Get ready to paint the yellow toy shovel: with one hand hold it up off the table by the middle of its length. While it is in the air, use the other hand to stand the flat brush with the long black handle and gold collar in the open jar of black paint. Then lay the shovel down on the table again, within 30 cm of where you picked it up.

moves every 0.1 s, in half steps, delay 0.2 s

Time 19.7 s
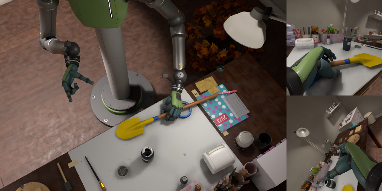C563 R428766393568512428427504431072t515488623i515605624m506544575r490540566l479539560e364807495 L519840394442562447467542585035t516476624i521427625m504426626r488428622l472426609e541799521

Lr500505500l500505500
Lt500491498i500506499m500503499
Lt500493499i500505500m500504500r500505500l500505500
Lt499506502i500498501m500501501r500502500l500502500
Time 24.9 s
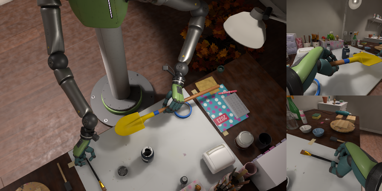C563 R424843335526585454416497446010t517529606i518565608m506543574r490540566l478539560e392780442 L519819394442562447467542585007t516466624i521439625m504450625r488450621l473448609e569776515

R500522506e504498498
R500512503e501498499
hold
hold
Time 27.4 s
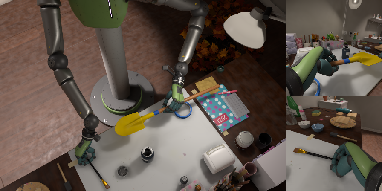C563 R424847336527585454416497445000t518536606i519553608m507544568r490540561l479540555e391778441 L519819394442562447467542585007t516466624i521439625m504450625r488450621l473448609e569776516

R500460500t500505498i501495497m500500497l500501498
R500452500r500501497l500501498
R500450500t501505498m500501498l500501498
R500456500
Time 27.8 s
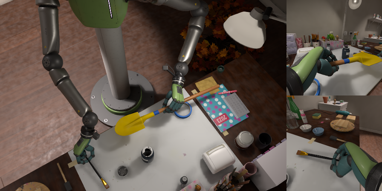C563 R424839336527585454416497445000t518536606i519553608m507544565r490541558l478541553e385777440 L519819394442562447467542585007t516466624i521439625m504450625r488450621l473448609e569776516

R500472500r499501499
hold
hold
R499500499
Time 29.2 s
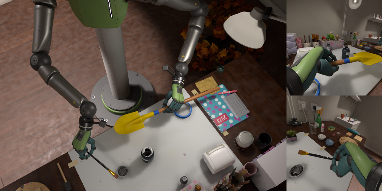C563 R434811336518592465450478417000t518536606i519553608m507545563r489542556l478542551e375763433 L519819394442562447467542585007t516466624i521439625m504450626r488450621l473448609e569776516

R554422502495448537500e502444477
R555426500492448537500e507444479
R558434500489448537500e511446480
R559440502489448537500e515446481
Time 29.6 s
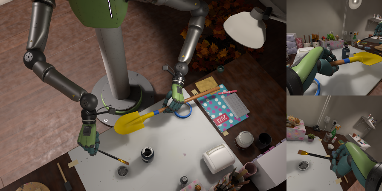C563 R444794336506594467492467406000t518536606i519553608m507545563r489542556l478542551e375751428 L519819394442562447467542585007t516466624i521439625m504450626r488450621l473448609e569776516

R561446503488448536500e519448485
R564452503487450534500
R564460503485450536500i501494496r500501499
R565466504482450536500t501506498i502493495m500500499
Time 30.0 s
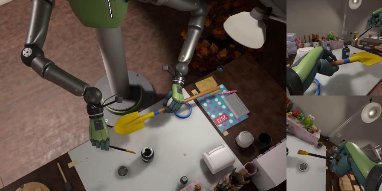C563 R457781336494591459538464415000t518536606i519553608m507545563r489542556l478542551e380740424 L519819394442562447467542585007t516466624i521439625m504450626r488450621l473448609e569776516

R568474504481450534500t501507497i502492494
R569482503480452536500t501508496i502491494
R572490503478452537500t501509496i500491494e551482499
R572496503478452534500t501510495i501490493e554492502
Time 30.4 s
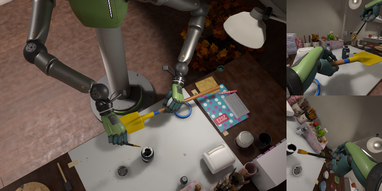C563 R471774336489583445574470440000t518536607i521552608m507545563r490543556l478542551e388732423 L519819394442562447467542585007t516466624i521439625m504450626r488450621l473448609e569776516

R572502503477454533500e554504504
R567506503475458532500e554514507
R560510504478464526500e550516509
R551512502481470523500e547508509
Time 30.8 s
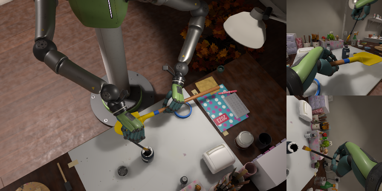C563 R487773336491569428595485474000t518536607i519552607m507545563r490543556l478542551e400733424 L519819394442562447467542585007t516466624i521439625m504450626r488450621l473448609e569776516

R540510502485476519500e538508509
R531508502488482513500t501508496i502493496e528514508
R514504500494490506500t501505497i501496498l500500499e516510504
hold
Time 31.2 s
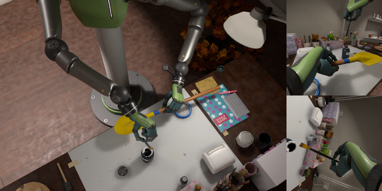C563 R498775336497558419600499495000t518536607i519552607m507545562r490543556l478542551e409735426 L519819394442562447467542585007t516466624i521439625m504450626r488450621l473448609e569776516

Rt500505497i499495497
Ri500496497
R500502500499500501500
R500510500497498503500
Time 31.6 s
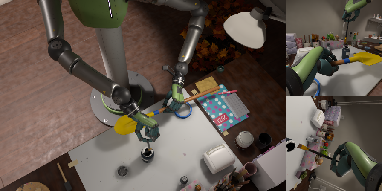C563 R499775336498557418600500498000t518535607i520552608m507545562r490543556l478542550e409735426 L519819394442562447467542585007t516466624i521439625m504450626r488450621l473448609e569776516

R500518500496496504500
R499522501496496504500
R499518501496496504500
R500510500 Lt501487496m501504498
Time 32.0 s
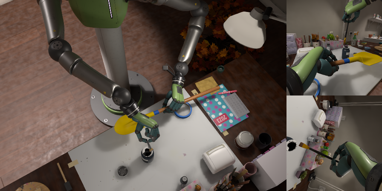C563 R499778336498555416600503500000t518535607i519552607m507545562r490543556l478542550e410737426 L519819394442562447467542585007t516466624i521439625m504450626r488450621l473448609e569776516

hold
hold
hold
R499502501499498504500
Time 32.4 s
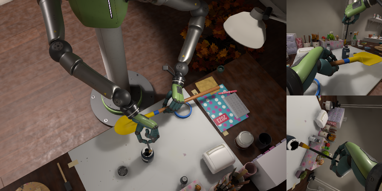C563 R499779336499554416600504501000t518535607i519552607m507545562r490543556l478542550e410738426 L519819394442562447467542585007t516466624i521439625m504450626r488450621l473448609e569776516

R499502504497494509500
R499500504497492511500e500504500
R500500503499494510500e501508501
R500502503500496506500
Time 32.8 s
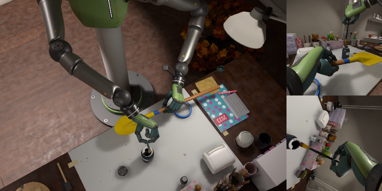C563 R498780336499553415600509504000t518535607i519552607m507545562r490543556l478542550e410738426 L519819394442562447467542585007t516466624i521439625m504450626r488450621l473448609e569776516

R501500501
R500498500
hold
R500500500
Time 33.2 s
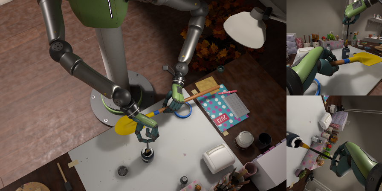C563 R498780337499552415599512506000t518535607i519552607m507545562r490543556l478542550e410738426 L519819394442562447467542585007t516466624i521439625m504450626r488450621l473448609e569776516

R499510499t501506497i500496499l500500501
R500520497
R501524499
R500526500
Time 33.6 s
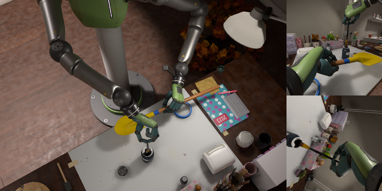C563 R498781337499552415599512506000t518535607i519552608m507545562r490543556l478542551e411739427 L519819394442562447467542585007t516466624i521439625m504450626r488450621l473448609e569776516

R499526501
R499526501
R500522500
R500518500
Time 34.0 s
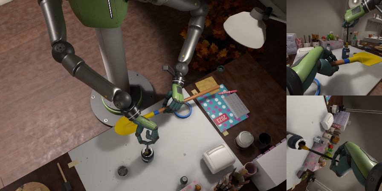C563 R498787337499552415599512506000t519536607i519553609m507545562r490543556l478542551e412742427 L519819394442562447467542585007t516466624i521439625m504450626r488450621l473448609e569776516

R500510500
hold
hold
hold
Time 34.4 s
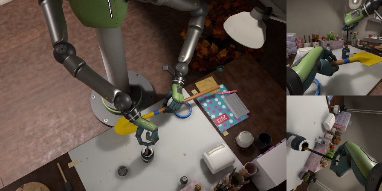C563 R498790337499552415599512506000t519536607i519553609m507545562r490543556l478542551e412744428 L519819394442562447467542585007t516466624i521439625m504450626r488450621l473448609e569776516

hold
Lt502487496m500505497
hold
R500502500
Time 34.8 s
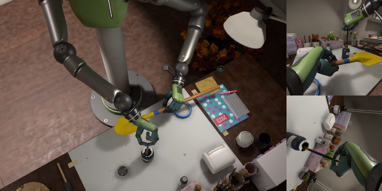C563 R498790337499552415599512506000t519536607i519553609m507545562r490543556l478542551e412744428 L519819394442562447467542585007t516466624i521439625m504450626r488450621l473448609e569776516

R499512501
R499522501
R500532500
R500538500
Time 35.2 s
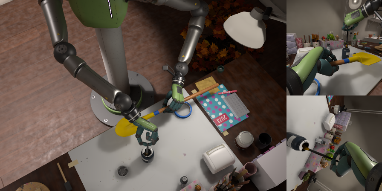C563 R498791337499552415599512506000t519536607i519553609m507545562r490543556l478542551e413745428 L519819394442562447467542585007t516466624i521439625m504451625r488450621l473448609e569776516

R499540501
R499538501
R499534501
R501526501
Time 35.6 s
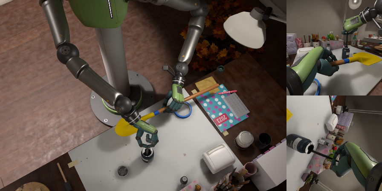C563 R498799337499553415599512506000t519536607i519553609m507545562r490543556l478542551e415749430 L519819394442562447467542585007t516466624i521439625m504451625r488450621l473448609e569776516

R500522500
R500518500
Lt501487496m500503499
Ri501495496l501500500
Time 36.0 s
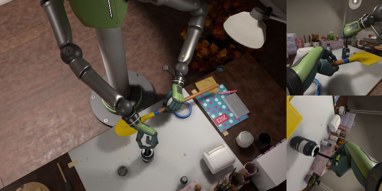C563 R498805337499552415599512506000t519536607i519553609m507545562r490543556l478542551e418752432 L519819394442562447467542585007t516466624i521439625m504451625r488450621l473448609e569776516

R500500500
hold
hold
Rt500504498i500497498
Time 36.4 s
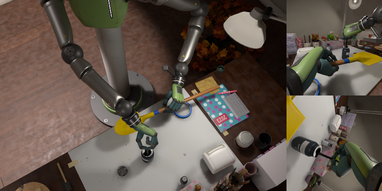C563 R498806337499552415599512506000t519536607i519553608m507545562r490543556l478542551e418752432 L519819394442562447467542585007t516466624i521439625m504450626r488450621l473448609e569776516

Rt500501500i500499500
Rt500499500i500501500
Rt500498500i500502500
Rt500497500i500503500
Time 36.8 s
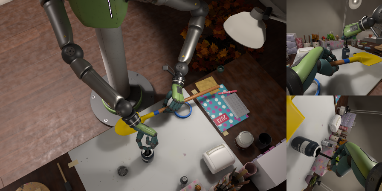C563 R498806337499552415599512506000t519536607i519553608m507545562r490543556l478542551e418752432 L519819394442562447467542585007t516466624i521439625m504451626r488450621l473448609e569776516

Rt500494500i499508500m500499504r500498504l501498502
Rt499494500i498509500m500498507r500499504l500499503
Rt499498500i499507500m500499509r500498507l501498506
Rl500500504
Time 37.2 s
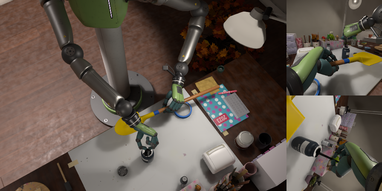C563 R498806337499552415599512506005t519531607i518559608m507544565r490542558l478541552e418752432 L519819394442562447467542585007t516466624i521439625m504451626r488450621l473448609e569776516

Rm500501504r500500503l500500502
R499498501t500497499i500503499m500501503r500500502l500500502
R497484509t499492500i499508500r500500502
R495468514t498487502i498513500
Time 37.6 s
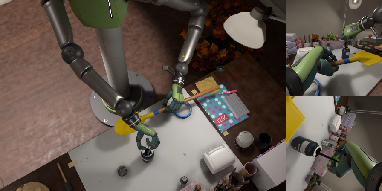C563 R498806337499552415599512506008t518530607i518564608m507543573r490541563l478540557e418752432 L519819394442562447467542585007t516466624i521439625m504451626r488450621l473448609e569776516

R492450523t497490501r500500502l501500501
R484438531501502499500t498494500
R458440541504506496500
R436450544505508491500t501499499l500499501
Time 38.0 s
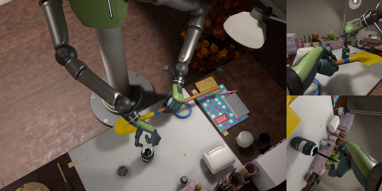C563 R497798341499552415599512506027t515518608i516576608m507544574r490541566l479540559e406749428 L519819394442562447467542585007t516466624i521439625m504451626r488450621l473448609e569776516

R422466544508510489500
R415478546511512486500
R410486544511512486500 Li500507498m501504497
R412488543508512486500
